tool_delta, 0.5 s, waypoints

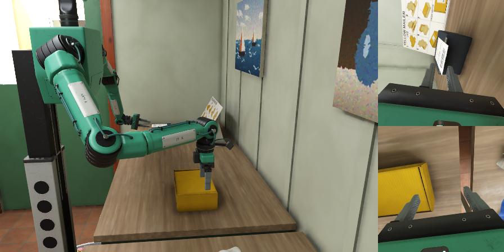R 58 506 1030, 0 100 0, 13 0 -99, 96. L -306 580 2121, 97 21 9, -21 98 -1, 26. Base. Camera 668, 0 27 96, 100 1 0

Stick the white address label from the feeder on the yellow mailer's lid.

R500500500500500500500 L498499525500499500500 B500500500
